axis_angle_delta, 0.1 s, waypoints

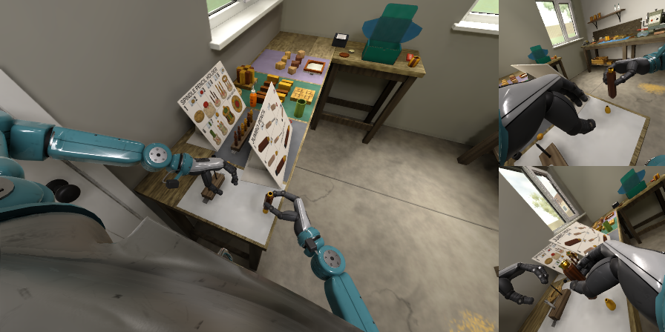R 363 80 147, 2 99 -14, 100 -1 2, 17, tips 16 29 124, 23 61 125, 6 62 125. L 341 224 164, -7 -50 -86, -88 44 -18, 39, tips 15 -20 124, 24 -75 126, 7 -74 125. Base. Head 25 53. Camera 102 31 669, 54 25 -80, 42 -91 0

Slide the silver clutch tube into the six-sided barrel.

right position: 0.0 0.0 0.0; gripper: 0.3; thumb: 0.3 2.2 -0.8; index: -0.1 -1.2 -0.4; middle: 0.0 -0.9 -0.4
left position: 0.4 3.4 -0.4; rotation: 0.58 -0.29 -0.76 24.2; gripper: 3.9; thumb: 0.0 0.0 0.0; middle: 0.0 0.0 0.0
base: 0.0 0.0 0.0
head: -0.1 0.0
